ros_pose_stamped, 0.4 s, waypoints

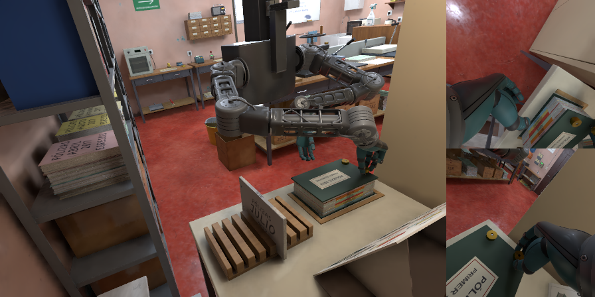R 567 -68 93, 0 0 -100, -1 100 0, 16, tips 15 31 124, 24 63 125, 6 61 124, -10 43 55. L 342 -54 60, 80 -55 -25, 20 -14 97, 41, tips 15 -19 124, 21 -74 125, 4 -75 125, -13 -75 121. Base. Camera 918 -785 569, -78 43 -45, 54 83 -12
right_pose: {position: {x: 0.5672, y: -0.0681, z: 0.0933}, orientation: {x: 0.003, y: -1.000, z: 0.001, w: 0.000}}
right_gripper: {position: 0.0160}
right_thumb: {thumb_x: 0.0153, thumb_y: 0.0312, thumb_z: 0.1241}
right_index: {index_x: 0.0240, index_y: 0.0630, index_z: 0.1252}
right_middle: {middle_x: 0.0059, middle_y: 0.0614, middle_z: 0.1241}
right_ring: {ring_x: -0.0100, ring_y: 0.0434, ring_z: 0.0553}
left_pose: {position: {x: 0.3424, y: -0.0541, z: 0.0600}, orientation: {x: 0.699, y: 0.365, z: 0.284, w: 0.545}}
left_gripper: {position: 0.0408}
left_thumb: {thumb_x: 0.0148, thumb_y: -0.0189, thumb_z: 0.1240}
left_index: {index_x: 0.0206, index_y: -0.0744, index_z: 0.1254}
left_middle: {middle_x: 0.0044, middle_y: -0.0750, middle_z: 0.1248}
left_ring: {ring_x: -0.0125, ring_y: -0.0752, ring_z: 0.1213}
base: {forward: 0.0000, left: 0.0000, turn_left: 0.000}

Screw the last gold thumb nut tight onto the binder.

right_pose: {position: {x: 0.5669, y: -0.0691, z: 0.0877}, orientation: {x: 0.003, y: -1.000, z: 0.000, w: 0.000}}
right_gripper: {position: 0.0010}
right_thumb: {thumb_x: 0.0175, thumb_y: 0.0464, thumb_z: 0.1198}
right_index: {index_x: 0.0220, index_y: 0.0525, index_z: 0.1217}
right_middle: {middle_x: 0.0058, middle_y: 0.0557, middle_z: 0.1217}
right_ring: {ring_x: -0.0100, ring_y: 0.0434, ring_z: 0.0552}
left_pose: {position: {x: 0.3425, y: -0.0542, z: 0.0599}, orientation: {x: 0.699, y: 0.366, z: 0.284, w: 0.545}}
left_gripper: {position: 0.0407}
left_thumb: {thumb_x: 0.0147, thumb_y: -0.0184, thumb_z: 0.1239}
left_index: {index_x: 0.0206, index_y: -0.0747, index_z: 0.1255}
left_middle: {middle_x: 0.0042, middle_y: -0.0758, middle_z: 0.1248}
left_ring: {ring_x: -0.0123, ring_y: -0.0753, ring_z: 0.1213}
base: {forward: 0.0000, left: 0.0001, turn_left: 0.000}
